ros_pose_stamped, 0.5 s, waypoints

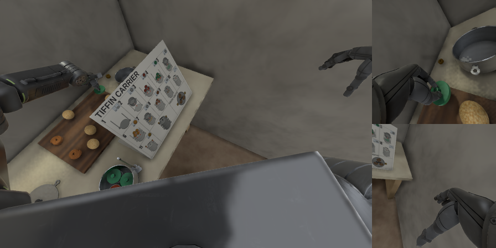R 321 -466 336, 0 0 -100, 100 0 0, 81, tips 13 -11 103, 18 89 104, 3 90 105, -11 90 102, -24 88 86. L 674 348 77, 1 1 -100, -97 -25 -1, 2, tips 13 -29 104, 13 -50 105, 5 -38 53, -9 -35 48, -18 -35 43. Base. Camera 115 -12 615, 45 -8 -89, -17 -98 0
right_pose: {position: {x: 0.3215, y: -0.4660, z: 0.3364}, orientation: {x: -0.707, y: -0.707, z: 0.000, w: 0.001}}
right_gripper: {position: 0.0806}
right_thumb: {thumb_x: 0.0126, thumb_y: -0.0105, thumb_z: 0.1032}
right_index: {index_x: 0.0177, index_y: 0.0890, index_z: 0.1043}
right_middle: {middle_x: 0.0033, middle_y: 0.0896, middle_z: 0.1053}
right_ring: {ring_x: -0.0105, ring_y: 0.0899, ring_z: 0.1022}
right_little: {little_x: -0.0237, little_y: 0.0878, little_z: 0.0858}
left_pose: {position: {x: 0.6737, y: 0.3479, z: 0.0774}, orientation: {x: -0.792, y: 0.610, z: 0.000, w: 0.006}}
left_gripper: {position: 0.0019}
left_thumb: {thumb_x: 0.0129, thumb_y: -0.0292, thumb_z: 0.1041}
left_index: {index_x: 0.0134, index_y: -0.0499, index_z: 0.1050}
left_middle: {middle_x: 0.0053, middle_y: -0.0376, middle_z: 0.0532}
left_ring: {ring_x: -0.0087, ring_y: -0.0350, ring_z: 0.0476}
left_little: {little_x: -0.0182, little_y: -0.0346, little_z: 0.0430}
base: {forward: 0.0000, left: 0.0000, turn_left: 0.000}

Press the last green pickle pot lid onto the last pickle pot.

right_pose: {position: {x: 0.3221, y: -0.4667, z: 0.3361}, orientation: {x: -0.707, y: -0.707, z: 0.000, w: 0.001}}
left_pose: {position: {x: 0.6696, y: 0.3132, z: 0.1064}, orientation: {x: -0.738, y: 0.675, z: -0.001, w: 0.002}}
left_gripper: {position: 0.0000}
left_thumb: {thumb_x: 0.0144, thumb_y: -0.0397, thumb_z: 0.1011}
left_index: {index_x: 0.0148, index_y: -0.0397, index_z: 0.1015}
left_middle: {middle_x: 0.0052, middle_y: -0.0377, middle_z: 0.0530}
left_ring: {ring_x: -0.0090, ring_y: -0.0352, ring_z: 0.0474}
left_little: {little_x: -0.0177, little_y: -0.0340, little_z: 0.0434}
base: {forward: 0.0001, left: -0.0002, turn_left: 0.000}
